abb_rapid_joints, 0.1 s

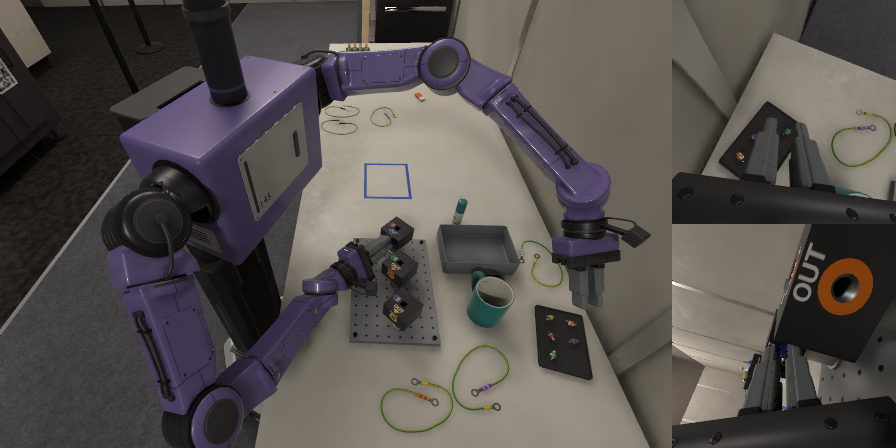R joints 38 36 80 114 99 -30 13, 315 120 82, 37 93 0, 44 -18 -88, 11. L joints 108 11 33 54 10 -40 130, 726 82 168, 38 -52 -76, -81 -58 -1, 17. Torso joints 778. Base. Camera 476 -423 756, -33 60 -73, 89 45 -3
T_ROB_R: MoveAbsJ [37.8,35.5,80.4,113.7,99.1,-30.0,13.3], vmax, fine, tool0;
T_ROB_R: g_MoveTo 11.0;
T_ROB_L: MoveAbsJ [107.6,10.9,32.9,54.1,9.6,-39.7,129.9], vmax, fine, tool0;
T_ROB_L: g_MoveTo 17.0;
Set_torso [777.7];
Set_base [0.0,0.0,0.0];

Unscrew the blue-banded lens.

T_ROB_R: MoveAbsJ [40.5,35.2,77.5,113.7,100.4,-32.7,-19.5], vmax, fine, tool0;
T_ROB_R: g_MoveTo 8.0;
T_ROB_L: MoveAbsJ [107.7,10.8,32.9,54.2,9.6,-39.7,129.9], vmax, fine, tool0;
